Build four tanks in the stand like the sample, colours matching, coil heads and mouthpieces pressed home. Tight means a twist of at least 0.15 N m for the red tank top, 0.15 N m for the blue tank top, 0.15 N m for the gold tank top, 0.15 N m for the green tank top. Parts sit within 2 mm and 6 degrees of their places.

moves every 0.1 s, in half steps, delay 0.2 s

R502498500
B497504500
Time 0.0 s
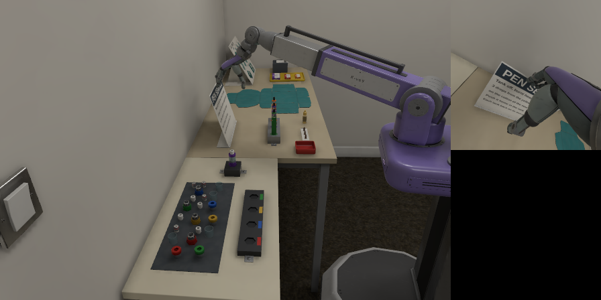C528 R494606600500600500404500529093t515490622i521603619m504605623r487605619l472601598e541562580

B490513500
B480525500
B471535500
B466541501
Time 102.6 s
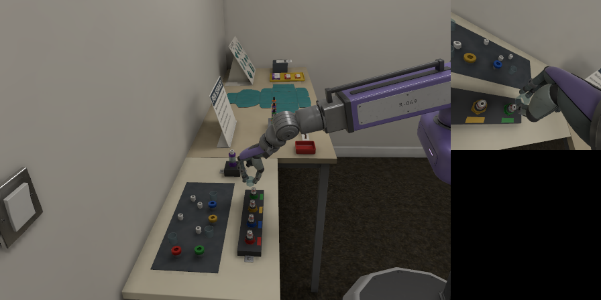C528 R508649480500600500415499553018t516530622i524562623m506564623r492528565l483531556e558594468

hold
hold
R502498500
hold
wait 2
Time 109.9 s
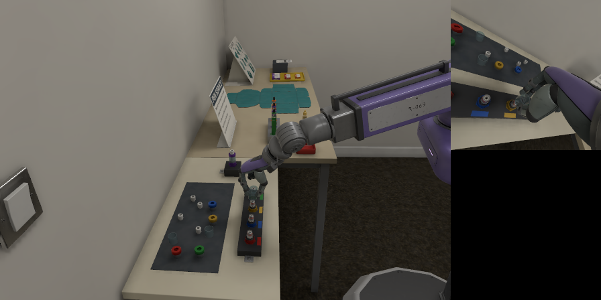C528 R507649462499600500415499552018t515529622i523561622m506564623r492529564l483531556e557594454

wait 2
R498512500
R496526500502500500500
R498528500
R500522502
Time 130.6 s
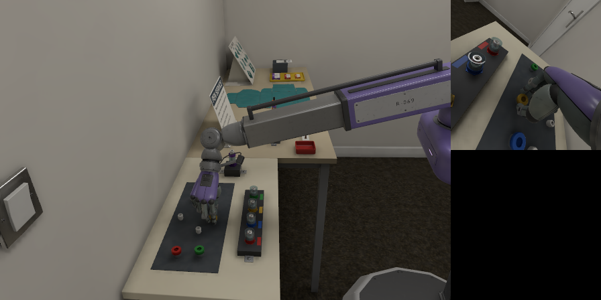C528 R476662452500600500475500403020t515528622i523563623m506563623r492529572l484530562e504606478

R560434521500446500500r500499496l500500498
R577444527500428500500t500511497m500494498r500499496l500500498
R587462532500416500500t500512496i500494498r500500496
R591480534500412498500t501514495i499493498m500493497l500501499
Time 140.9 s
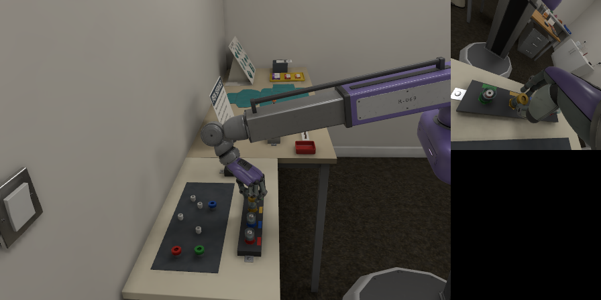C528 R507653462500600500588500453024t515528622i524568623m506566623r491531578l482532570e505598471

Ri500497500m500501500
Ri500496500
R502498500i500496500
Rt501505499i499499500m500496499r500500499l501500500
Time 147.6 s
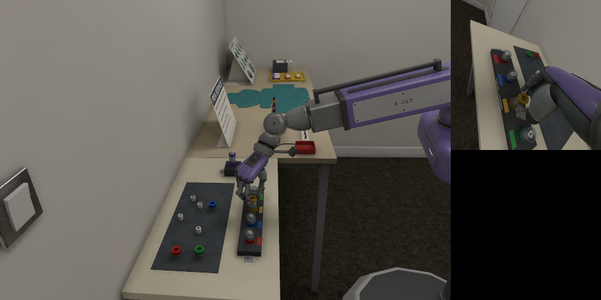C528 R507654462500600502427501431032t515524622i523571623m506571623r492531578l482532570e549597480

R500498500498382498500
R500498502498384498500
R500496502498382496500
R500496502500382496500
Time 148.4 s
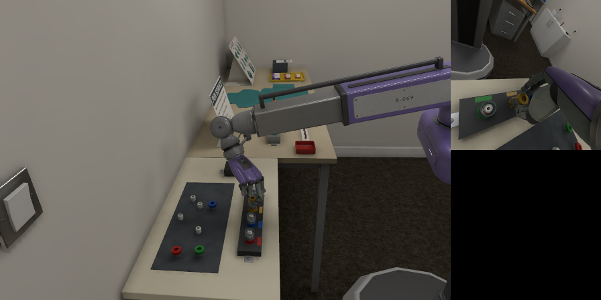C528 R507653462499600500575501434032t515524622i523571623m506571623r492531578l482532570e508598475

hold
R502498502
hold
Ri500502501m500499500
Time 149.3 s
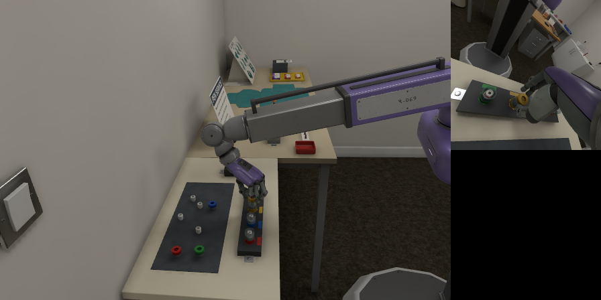C528 R507653462500600500588500453027t515526622i523570623m506567623r492531578l482532570e505599471

Rt500502499i500498499m500498499
Rt501509497i499497499m500497498r500499498l500500499
Rt501516495i499495499m500495497r500499496l501499497
Rt501517495i499493499m500493497l502499496
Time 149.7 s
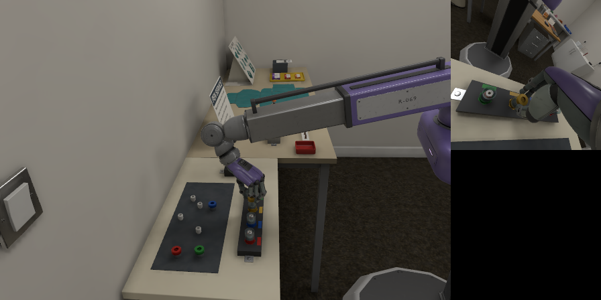C528 R507653462500600500588500453022t515526622i524564623m506564623r492531578l482532570e505599471

Ri499492498m499492497r500499496l502499496
R502498502500504500500t501514496r500499496l502499496
R502498502500508500500r500499496l501499496
R502500502500520500500r500499496l501499496
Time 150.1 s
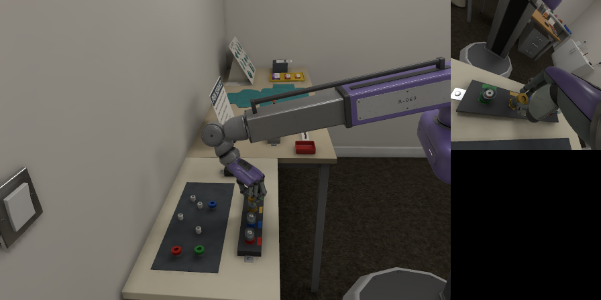C528 R507653462500600500588500453020t515529622i524564623m506564623r492530574l483531565e505599471

R502500502500538500500r500499496
R502500502500566502500r500499496l500500497
R502500500500594502500r500499496
R504500502498610502500
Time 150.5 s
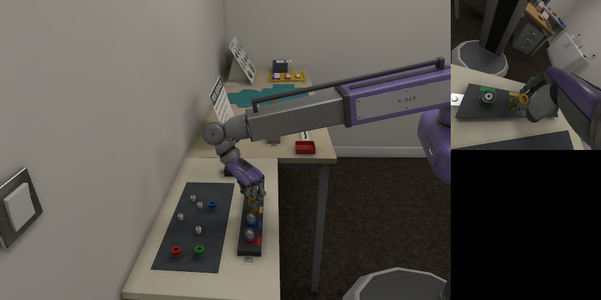C528 R507654462500600501578500437019t514529622i524563623m506564623r492529570l484530561e508599476

R502500502498616502500t503514495r500500496l500501499
R502500502498618502500
R502500500500616502500
R502498500500616502500r500500497l500501499
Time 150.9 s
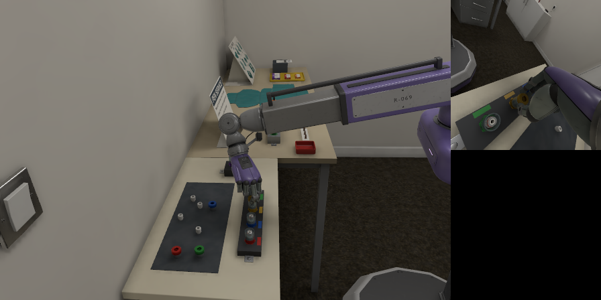C528 R507654462500600501515501401019t514529621i524563623m506564623r492528567l483530558e526598486

R502498502500618502500
R502500502500618502500
R504500500502616502500
R504500500502612502500
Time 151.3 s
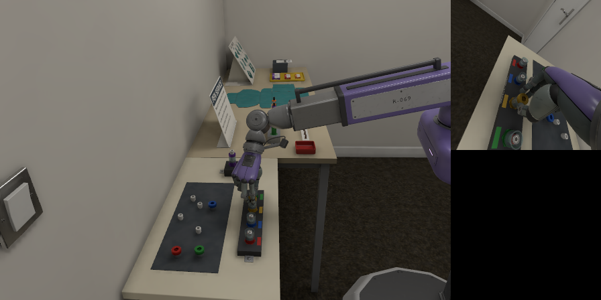C528 R507654462501600500440501420019t515530621i524564623m506564623r492528564l483531556e546598482

R502498500502604504500
R502498500502598502500
R502500500502596502500
R502500500502598502500
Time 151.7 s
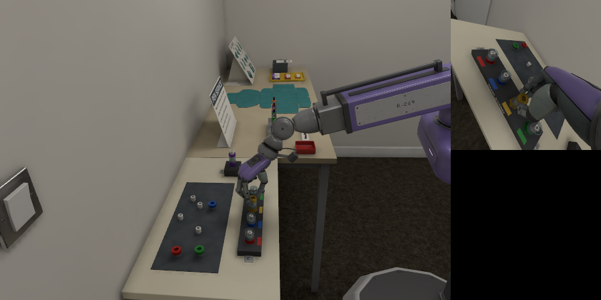C528 R507654462501600500402501481019t515530621i524564623m506564623r492528564l483531556e558597469

R502500500502604500500
R500500500502612500500
R500500502504616500500
R502498502504616500500
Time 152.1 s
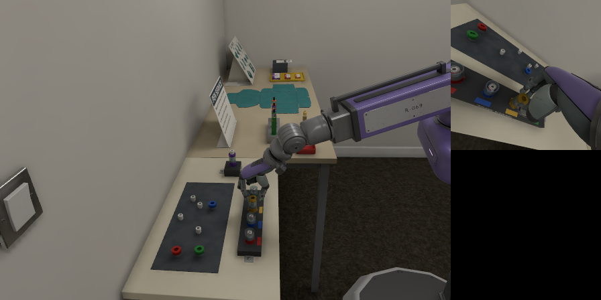C528 R507654462501600499412501548019t515530621i524564623m506564623r492528564l483531556e556597453

R502498502502616500500
R500498502502618498500
R500500500500618498500
R500500500500618498500
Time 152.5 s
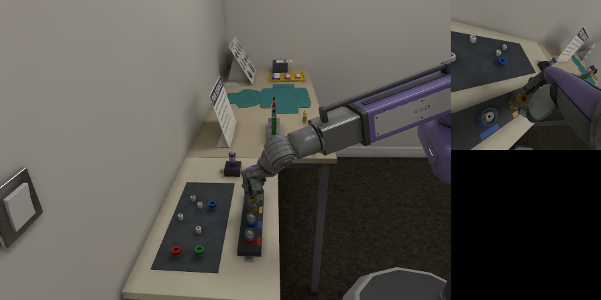C528 R507654462499600499471500596019t515530621i524564623m506564623r492528564l483531556e540598441

R502498502500618498500
R502498502500614496500
R502498500500598496500
R502498500500576498500
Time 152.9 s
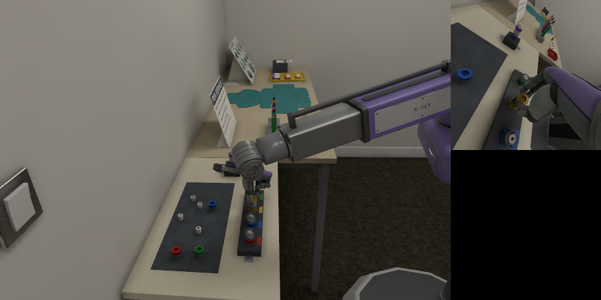C528 R507654462498600500549501587019t515530621i524564623m506564623r492528564l483531556e519599442

R502498500500546498500t503513496i498491498
R502498502498520498500
hold
hold
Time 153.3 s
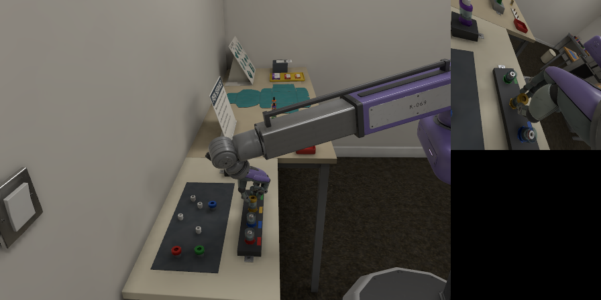C528 R507654462500600501582500557019t515530621i524564623m506564623r492528564l483531556e511599446

R502498500500500500500t502511497i499493499m500494498
Rt501504499i500497499m500498499
Rt500499500i500500499m500501500r500500499
R502498502500496500500i500501500r501500500
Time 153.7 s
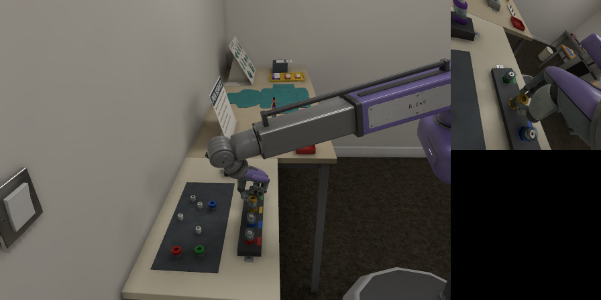C528 R507654462500600500583500556019t515529621i524564623m506564623r492528564l483531556e510599447

R502496502500476500500m500501500r500500501
R502496500500450500500t500500499i500501500m500501500r499500500
R502498500500420500500t500498500i500504500m500503500r499500501
R502498500500398502500t500496500i500507500m500504500
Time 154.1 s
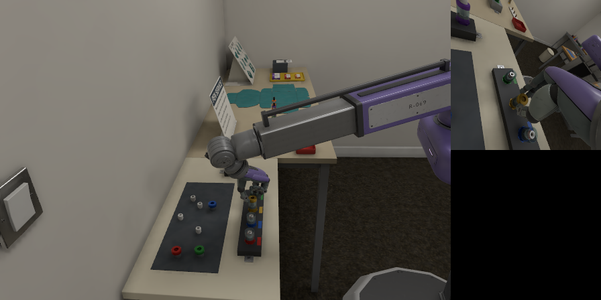C528 R507654462500600500577500564023t515527622i524565623m506566623r493528565l483531556e513599444

R504498500500386502500i500505499r500500501l500500501
R504496502500382500500t500499500i500502499m500503500r500501506l500499505
R502496502502382500500l500499508
R502498500500382502500m501501500r500500506l500500506
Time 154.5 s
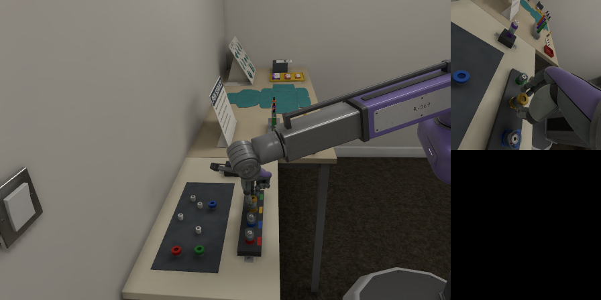C528 R507654462500600500519500598031t515524621i524571623m506569623r492528566l483531557e532598439

R502498500500382502500r500500505l500500506
R504498502500382502500r499501503l500502507
R502498502500382502500r499501503
R502496502498384502500
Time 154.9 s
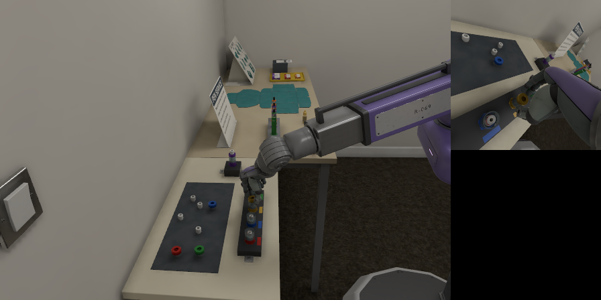C528 R507654462501600500452501588031t515525621i524571623m506571623r492529573l483531564e547598444

R502496502498390502500r500501502
R502496504498398504500l500501502
R502498504498404504500
R500498504498404502500
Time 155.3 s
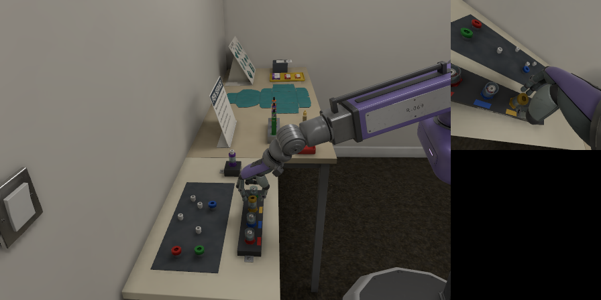C528 R507654461502600501404501528031t515525621i524571623m507571623r491530577l482532569e558597459

R500498502498400500500l500500501
R500496502496392500500
R500496502496388500500
R498496502496384500500
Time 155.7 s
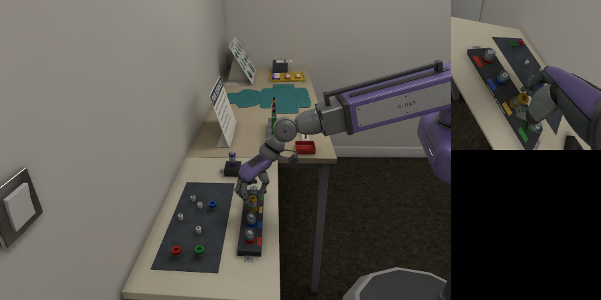C528 R507654462501600502411502454031t515525621i524571623m507571623r491531578l482532570e553597477

R498496502496382500500
R500496502496382500500
R502498502498382498500
R502498502498384498500
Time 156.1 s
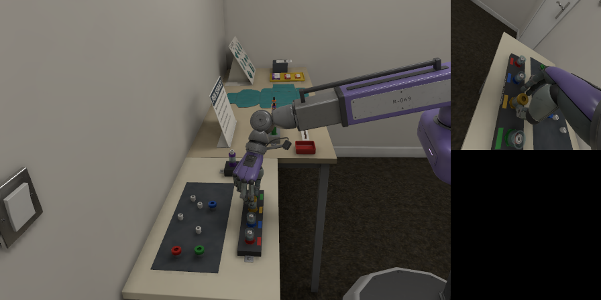C528 R507654462499600501469501405031t515525621i524571623m507571623r491531578l482532570e534598486

R500496502500384498500
R500496502500382498500
R500496500500390496500
R500496500500406496500
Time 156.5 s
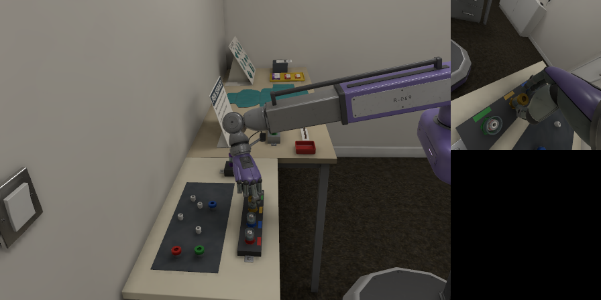C528 R507654462498600501546501411031t515525621i524571623m507571623r491531578l482532570e514598481

R502496500500430496500
R502496502500462498500
hold
R502498502
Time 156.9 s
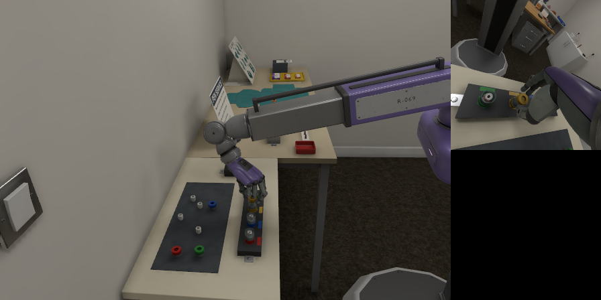C528 R507654462500600500587500451031t515525621i524571623m507571623r491531578l482532570e505599471

hold
Ri500502500m500499500
Rt500503500i500498500m500496500
Rt500504500i500497500m500495500
Rm500495500
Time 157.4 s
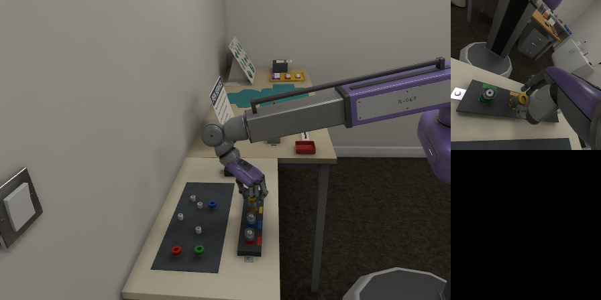C528 R507654462500600500588500453031t515525621i524571623m507570623r491531578l482532570e505599471

Rt500503500i500497500m500495500
Rt500503501m500495500
Rt500498500i500497500m500500499
Ri500497500m500500499
Ri500497500
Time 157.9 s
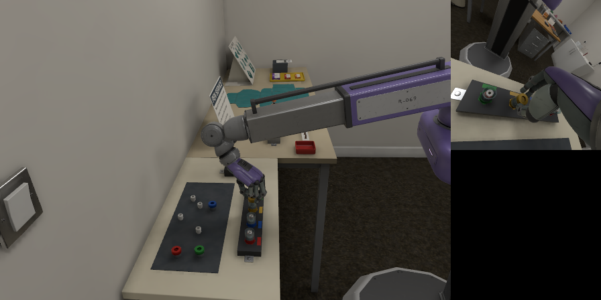C528 R507653462500600500588500453023t515528622i524566623m507565623r491531578l482532570e505599471

Ri500497500
Ri500497500
Rt500502500i500501500
Rt501508498i499498499m500497499r500500497l501500498
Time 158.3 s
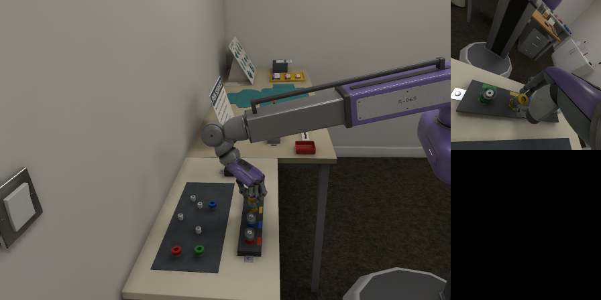C528 R507654462500600500588500453023t515526622i524564623m507565623r491531578l482532570e505599471

Rr500499496l502499496
Rr500499496
R502498500500502500500t500506499i500496500m499496499r500499496l501499496
R502498500500508500500t500508498m499495498r500499496l501499496
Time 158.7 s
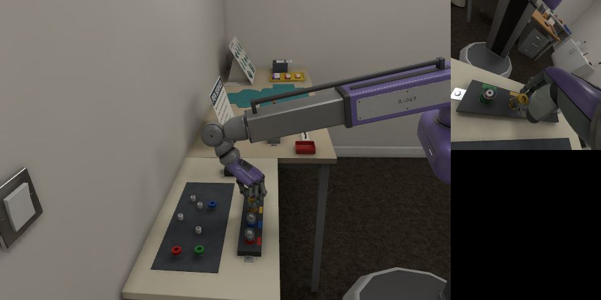C528 R507654462500600500588500453021t515528621i523564623m507565622r492531576l482532567e505599471

R502500502500520500500i499495499r500499496
R502500502500538500500t501510497i499494498m500494498r500499496l501500496
R502500502500564502500r500499496l501500496
R502500502500590502500t502511497i499493499m500493498r500499496
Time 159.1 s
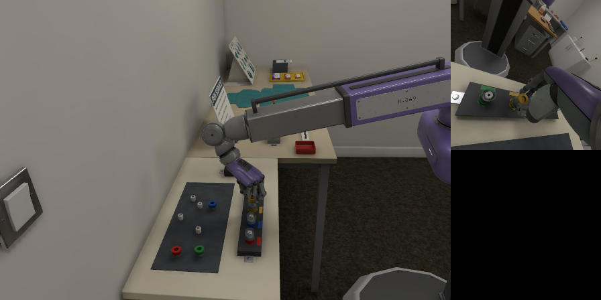C528 R507654462500600501582500442019t514529621i524563623m506564622r492529571l483531562e506599474

R504500502500606502500t502513497r500499496l500500497
R502500502498610502500t502514496i499492498m500492497r500500496
R502500502498612502500r500500496l500500498
R502500502498612502500
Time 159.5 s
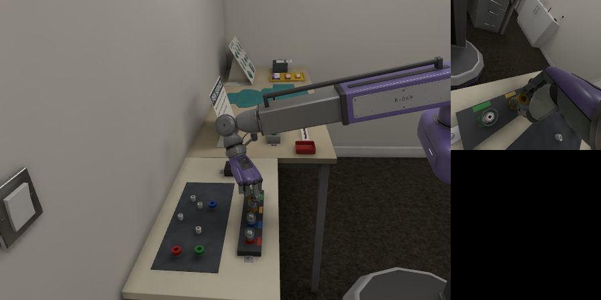C528 R507654462500600501538501407019t514529621i524563623m506564623r492528567l483531558e515599482

R502500502500612502500
R502500502500612502500
R502500502500612502500r500501498
R504500500502612502500
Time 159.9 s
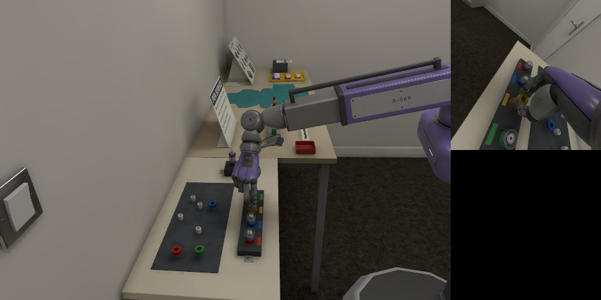C528 R507654462501600500454500411019t514529621i524563623m507564622r492528565l483531557e540598485

R504500500502610502500
R504500502502608502500
R502500502502606502500
R502500500502600502500
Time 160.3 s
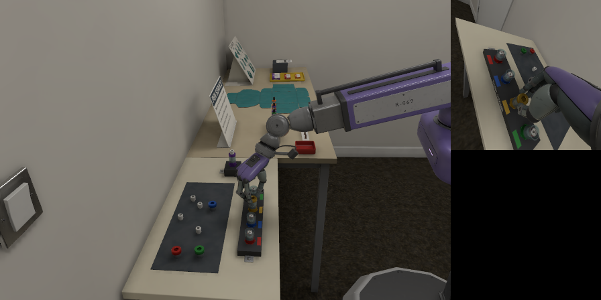C528 R507654462501600500406501466019t514529621i524563623m507564622r492529564l483531556e555597474

R502500498502600502500
R502500500502602500500
R502500500502606500500
R500500502504610500500t503514496
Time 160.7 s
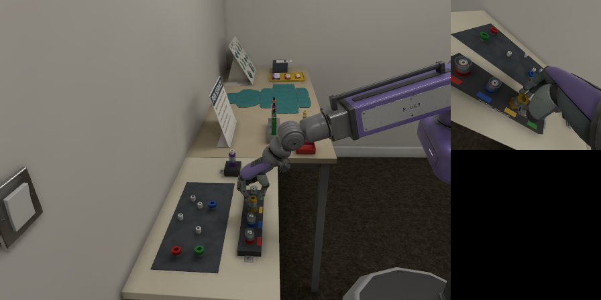C528 R507654462501600499403501524019t514529621i524563623m507564622r492529564l483531556e559597463

R500500502504612500500
R502500502502612500500
R502500500502606498500
R502500500502590498500
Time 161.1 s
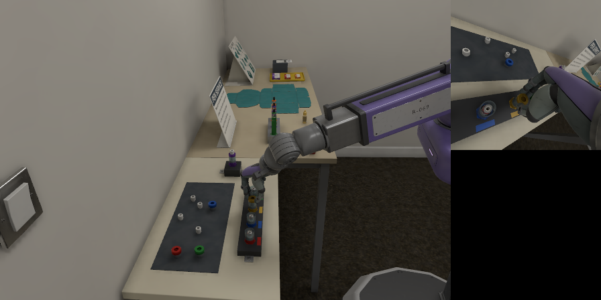C528 R507654462499600499454500589019t515529621i524563623m507564622r492529564l483531556e547598445

R502500500502566498500
R502498500502536498500
hold
hold
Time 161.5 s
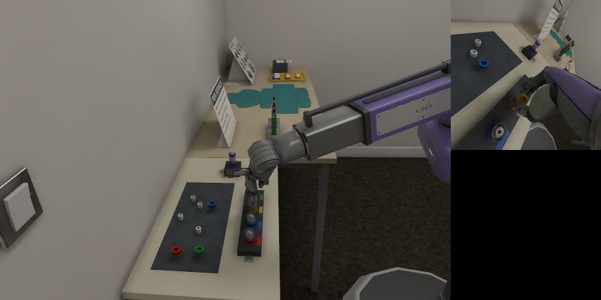C528 R507654462499600500497500600019t514529621i524563623m507564622r492529564l483531556e537598440

Rt504513496i498493499
R502498502t502506498i499497499m500497499
Rt500499500i500500499m500501500r500499500
R502498502498498500500i500500499r500500501
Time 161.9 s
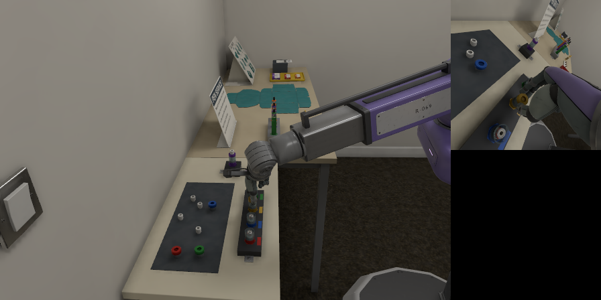C528 R507654462500600501499499600019t515529621i524563623m507564622r492529564l483531556e535598439

R502498500498476500500i500501500m500501500r500500499
R502496500500452500500t500499500i500501500r500500499
R504496502500436500500t500498500i500502500m500502500
R502498502500438500500t500496500i500504500m500504500
